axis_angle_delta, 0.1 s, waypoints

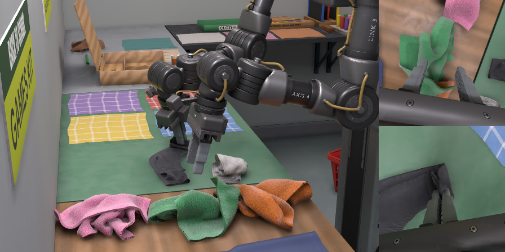R 425 -109 838, -24 -23 -94, -67 -67 33, 4. L 466 266 927, 24 1 -97, 4 -100 0, 48. Base. Camera 705 1404 1437, -18 -92 -34, -98 20 -1

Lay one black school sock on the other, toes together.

right position: 0.2 0.2 -0.3; rotation: -0.60 0.79 0.10 0.3; gripper: 0.2
left position: 0.1 -0.1 0.0
base: 0.0 0.0 0.0
